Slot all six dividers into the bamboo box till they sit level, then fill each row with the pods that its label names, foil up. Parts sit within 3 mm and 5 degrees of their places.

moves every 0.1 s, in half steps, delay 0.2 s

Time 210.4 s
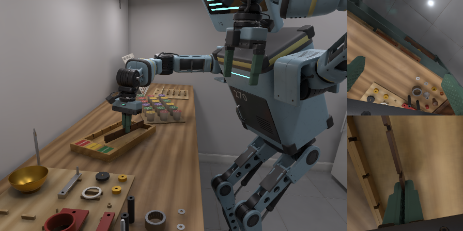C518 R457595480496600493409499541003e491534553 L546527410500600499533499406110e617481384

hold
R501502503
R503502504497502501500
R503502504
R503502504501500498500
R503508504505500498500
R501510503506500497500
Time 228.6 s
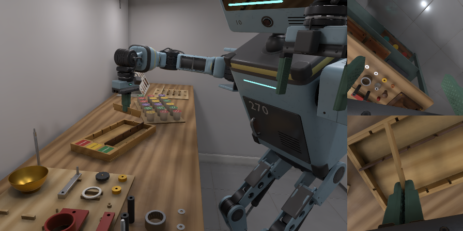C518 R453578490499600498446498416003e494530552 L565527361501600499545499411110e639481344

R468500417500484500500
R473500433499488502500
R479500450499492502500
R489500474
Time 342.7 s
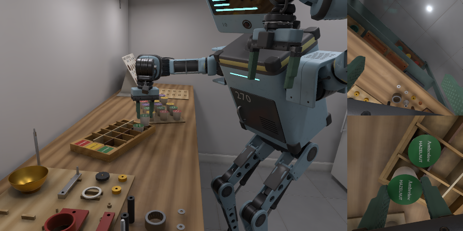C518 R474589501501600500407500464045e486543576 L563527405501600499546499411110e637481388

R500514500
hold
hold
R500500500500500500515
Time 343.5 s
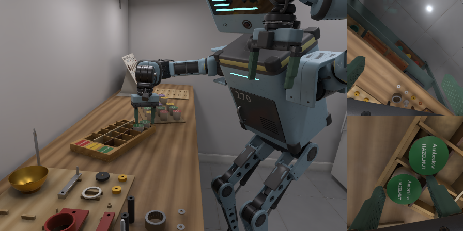C518 R474594501500600500407500464060e487545576 L563527405501600499546499411110e638481388

R500478500
R501458503
R501442519
R502438542
R502452572
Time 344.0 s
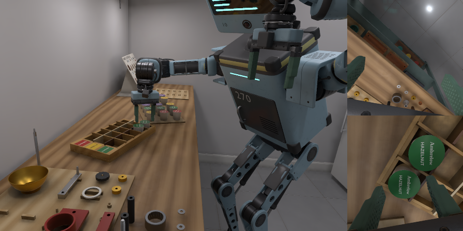C518 R474587502500600499407500464060e486541578 L563527404501600500546499411110e637481388

R505474596
R507490609
R508496611e540488602
R508500611e548486599
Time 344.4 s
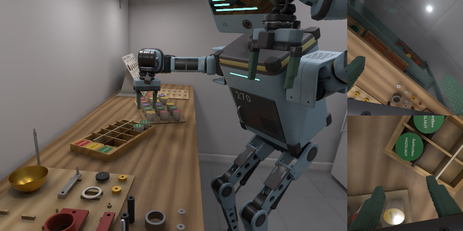C518 R475579519500600499407500464060e491538596 L563527405501600500546499411110e638481388

R506500610
R505500612
R507500613
R508500611
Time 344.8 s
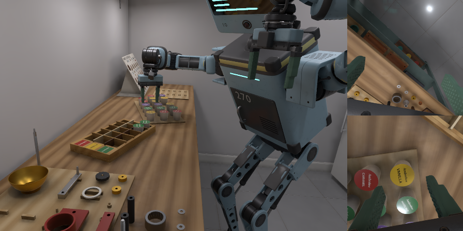C518 R477579543500600499407500464060e503536617 L563527405500600500546499411110e638482388

R509500609503500499500
R506500610
R506500610
R507500604
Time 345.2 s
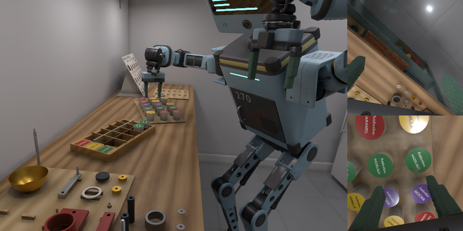C518 R478579567500600499407500464060e520533634 L563527405501600500546499411110e638482388

R507498592
R505500574
R504500555
R502500530
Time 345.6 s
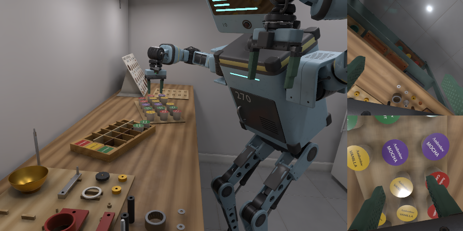C518 R480579589500600499407500464060e536529642 L563527405501600500546499411110e638482388

hold
hold
hold
R499526497
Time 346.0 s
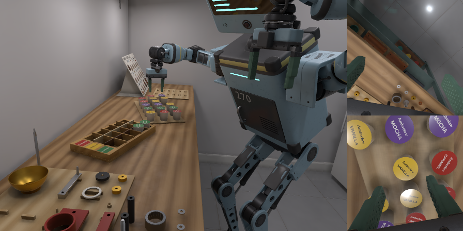C518 R480579594500600499407500464060e539528643 L563527405501600500546499411110e638482388

R498552495
R499558493e492510498
R501554494
R500544496500500500500
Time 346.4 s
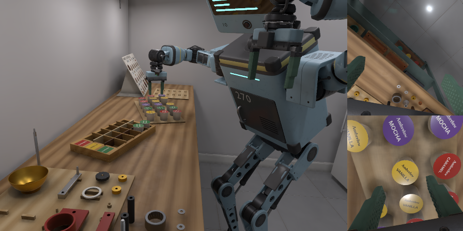C518 R480586593500600500407500464060e538529643 L563527405501600499546499411110e638481388

R501532498
R499514497
hold
R500500500
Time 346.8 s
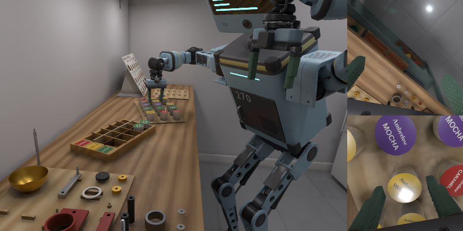C518 R480594592501600500407501464060e536529642 L563527405501600499546499411110e637481388

R500500500500500500482
hold
R500500500
hold
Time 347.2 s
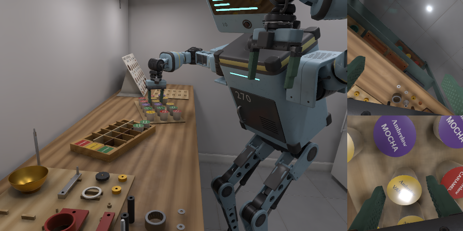C518 R480594592501600500407500464055e536529642 L563527405501600499546499411110e638481388

hold
hold
R500480500
R498456499
R495438488
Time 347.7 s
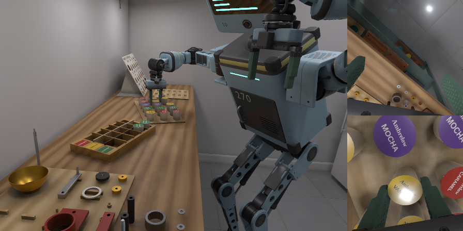C518 R480593592501600500407501464044e536529643 L563527405501600499546499411110e638481388

R493430471
R484442441
R477462412
R474484397
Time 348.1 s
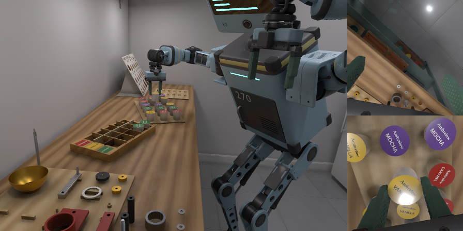C518 R478579586500600500407500464044e531530640 L563527405501600499546499411110e637481388

R471496393
R471502393
R473502394499500502500e423512428
R474502393e428508422
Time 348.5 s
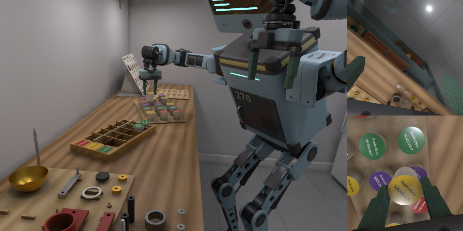C518 R472577563501600500407501464044e512535627 L563527405501600499546499411110e637481388

R472500392e432508415
R473502394e438508409
R473502394
R473500394
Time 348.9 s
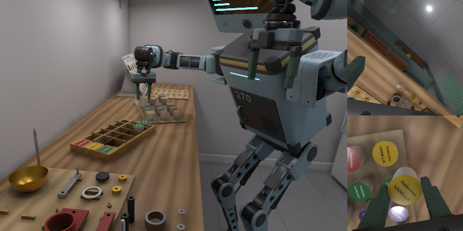C518 R466577540501600500407501464044e497536608 L563527405501600499546499411110e637481388

R473500394
R473502394498500499500
R473502394
R475502395
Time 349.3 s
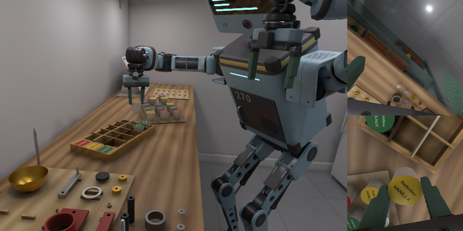C518 R461577519501600500407501464044e489537592 L563527405501600499546499411110e637481388

R474502397
R475500404
R479500413
R483502431
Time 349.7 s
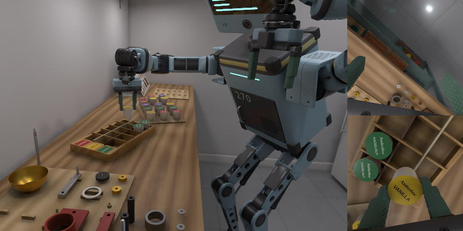C518 R455577496501600500407501464044e485537568 L563527405501600499546499411110e637481388

R485502448
R492500473
R498500492
hold
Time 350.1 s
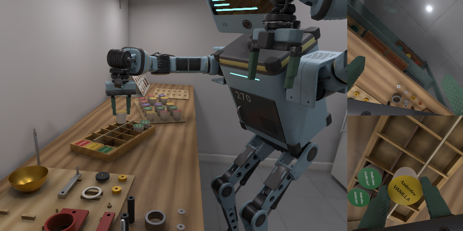C518 R452577482501600500407501464044e486535549 L563527404501600499546499411110e637481388

hold
hold
hold
R498526499499500502500
R498552499
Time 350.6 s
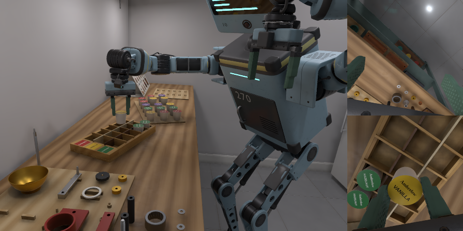C518 R451577482501600500407500464044e486535550 L563527405501600499546499411110e637481388

R498562499
R498554499
R500542500
R500528500
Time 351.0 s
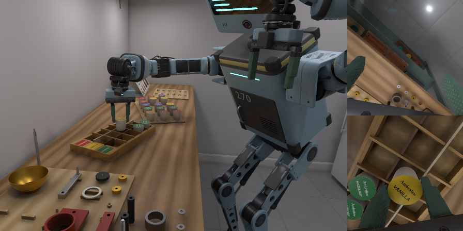C518 R451588482500600499407500464044e487541550 L563527405501600499546499411110e637481388

R500514500
hold
hold
hold
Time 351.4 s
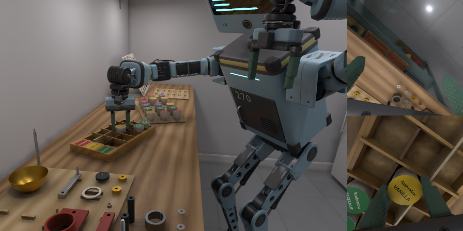C518 R451593482500600499407500464044e487543550 L563527405501600499546499411110e638481388

R500500500499500502516
hold
hold
hold
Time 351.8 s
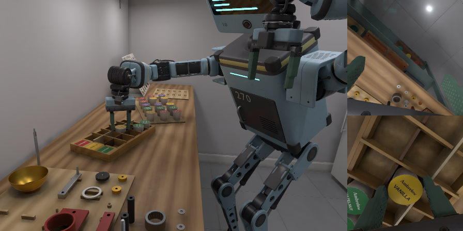C518 R451593482499600499407499464060e487543551 L563527405501600499546499411110e637481388

R500488500
R500468500
R501448510500498500500
R505438528
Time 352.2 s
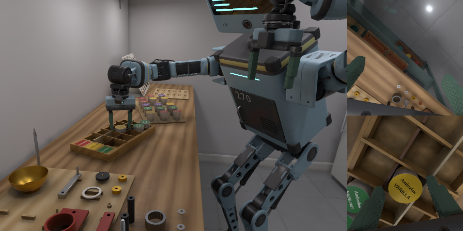C518 R451590482499600499407499464060e487541551 L563527405501600499546499411110e637481388

R509444555500494500500
R514464583501492498500
R515482602501490498500
R519494608500490500500
